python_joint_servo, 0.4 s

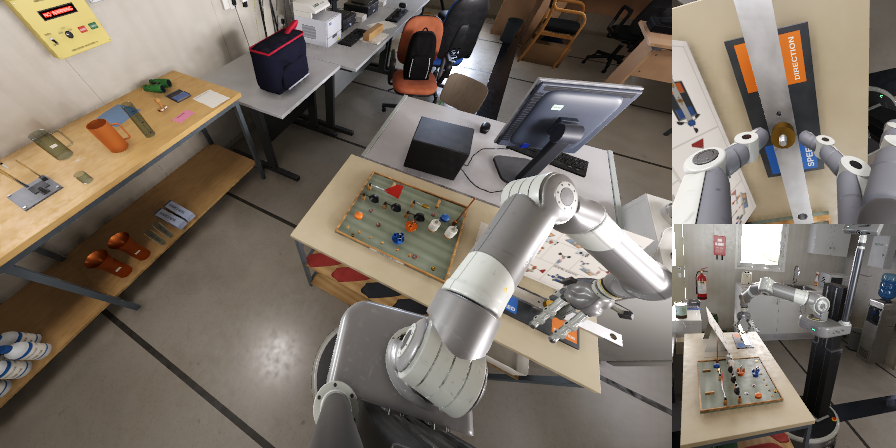R joints 20 73 -61 89 50 74 89, 380 -516 101, 0 0 -100, -87 49 0, 40, tips 0 -33 176, 30 125 157, 0 31 178, -30 125 157. Torso joints 869. Base. Camera 7 174 924, 52 14 -85, 25 -97 0
arm.servo_j([0.347, 1.283, -1.066, 1.549, 0.875, 1.294, 1.558])
arm.gripper.move(0.040)
arm.move_thumb(0.000, -0.033, 0.176)
arm.move_index(0.030, 0.125, 0.157)
arm.move_middle(0.000, 0.031, 0.178)
arm.move_ring(-0.030, 0.125, 0.157)
torso.move(0.869)
base.move(0.000, 0.000, 0.000)

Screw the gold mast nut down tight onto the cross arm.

arm.servo_j([0.428, 1.170, -0.902, 1.543, 0.745, 1.151, 0.811])
arm.gripper.move(0.041)
arm.move_index(0.030, 0.124, 0.157)
